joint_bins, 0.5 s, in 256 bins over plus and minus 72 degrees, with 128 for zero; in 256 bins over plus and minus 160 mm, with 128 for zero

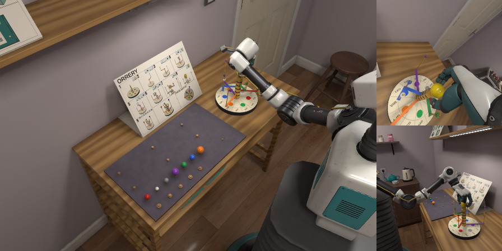R joints 40 32 78 -7 -100 56, 513 -554 995, 0 0 -100, 26 -97 0, 44, tips 15 17 124, 24 76 125, 6 76 125, -10 41 62, -21 40 55. Torso joints 353. Base. Camera 185 590 1902, 32 -59 -75, -88 -48 0

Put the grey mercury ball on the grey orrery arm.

132 128 129 127 124 125 110 128 129 128 128 128 128 128 128 128 128 128 130 128 128 130 128 128 128 128
